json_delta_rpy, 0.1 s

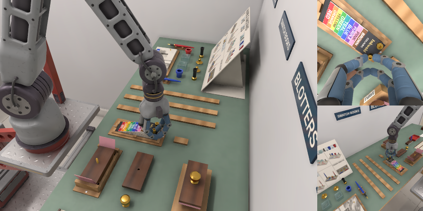R 675 96 905, 5 -5 -100, 78 63 1, 7, tips 19 -11 146, 18 13 146, -18 5 143, -18 -5 143. Base. Camera 845 -433 1498, -22 73 -65, 96 29 0

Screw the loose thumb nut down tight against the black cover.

{"arm": {"position": {"x": -2.3, "y": -1.0, "z": 0.5}, "rotation": {"roll": 0.0, "pitch": 0.0, "yaw": -6.8}, "grip": 0.00}}
